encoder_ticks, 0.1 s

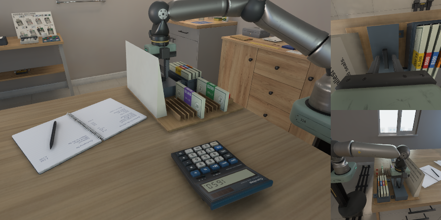R joints -118 -60 -112 64 -54 85 82, 585 -350 61, 1 0 -100, -100 -3 -1, 34. Torso joints 463. Base. Camera 913 376 350, -37 -79 -49, -90 44 -1
707,1362,770,2773,1436,3018,2986,34,463,0,0,2048

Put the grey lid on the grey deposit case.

707,1362,770,2772,1436,3018,2986,0,463,0,0,2048
